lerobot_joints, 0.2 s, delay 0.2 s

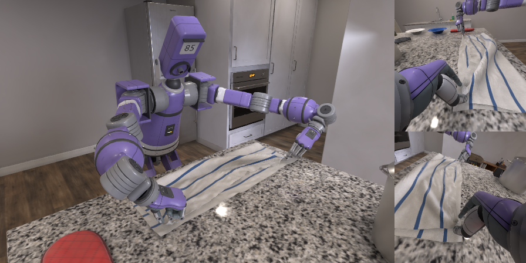R joints 114 34 -74 18 113 -103 -82, 579 -340 35, -25 6 -97, 27 96 -1, 13, tips 15 27 124, 15 67 125, 6 44 73, -10 40 66. L joints 109 31 -64 26 112 -105 -62, 568 263 35, -45 -16 -88, -34 94 0, 15, tips 15 -27 124, 15 -69 126, 6 -44 74, -10 -40 65. Torso joints 394. Camera 1047 -598 476, -74 57 -34, 62 79 -2
{"right_j1.pos": 114.2, "right_j2.pos": 34.3, "right_j3.pos": -73.8, "right_j4.pos": 17.8, "right_j5.pos": 113.3, "right_j6.pos": -102.7, "right_j7.pos": -81.9, "right_grip.pos": 14, "right_thumb_x.pos": 15.0, "right_thumb_y.pos": 27.0, "right_thumb_z.pos": 124.3, "right_index_x.pos": 15.0, "right_index_y.pos": 66.6, "right_index_z.pos": 125.2, "right_middle_x.pos": 6.5, "right_middle_y.pos": 43.6, "right_middle_z.pos": 73.2, "right_ring_x.pos": -10.1, "right_ring_y.pos": 40.4, "right_ring_z.pos": 65.7, "left_j1.pos": 108.8, "left_j2.pos": 31.4, "left_j3.pos": -63.8, "left_j4.pos": 26.0, "left_j5.pos": 111.5, "left_j6.pos": -105.1, "left_j7.pos": -61.6, "left_grip.pos": 15, "left_thumb_x.pos": 15.1, "left_thumb_y.pos": -26.8, "left_thumb_z.pos": 124.3, "left_index_x.pos": 15.1, "left_index_y.pos": -69.0, "left_index_z.pos": 125.5, "left_middle_x.pos": 6.5, "left_middle_y.pos": -43.6, "left_middle_z.pos": 74.2, "left_ring_x.pos": -9.9, "left_ring_y.pos": -39.9, "left_ring_z.pos": 65.4, "t1.pos": 394.1}

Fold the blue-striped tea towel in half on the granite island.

{"right_j1.pos": 111.1, "right_j2.pos": 47.3, "right_j3.pos": -71.2, "right_j4.pos": 44.1, "right_j5.pos": 114.9, "right_j6.pos": -95.6, "right_j7.pos": -72.3, "right_grip.pos": 14, "right_thumb_x.pos": 15.0, "right_thumb_y.pos": 26.9, "right_thumb_z.pos": 124.6, "right_index_x.pos": 15.0, "right_index_y.pos": 66.9, "right_index_z.pos": 125.6, "right_middle_x.pos": 6.5, "right_middle_y.pos": 43.6, "right_middle_z.pos": 74.0, "right_ring_x.pos": -10.3, "right_ring_y.pos": 40.0, "right_ring_z.pos": 65.9, "left_j1.pos": 104.2, "left_j2.pos": 45.0, "left_j3.pos": -61.4, "left_j4.pos": 56.0, "left_j5.pos": 112.1, "left_j6.pos": -94.6, "left_j7.pos": -52.8, "left_grip.pos": 14, "left_thumb_x.pos": 15.0, "left_thumb_y.pos": -26.1, "left_thumb_z.pos": 124.6, "left_index_x.pos": 15.1, "left_index_y.pos": -66.9, "left_index_z.pos": 125.3, "left_middle_x.pos": 6.4, "left_middle_y.pos": -43.6, "left_middle_z.pos": 74.4, "left_ring_x.pos": -10.2, "left_ring_y.pos": -40.0, "left_ring_z.pos": 65.2, "t1.pos": 394.4}
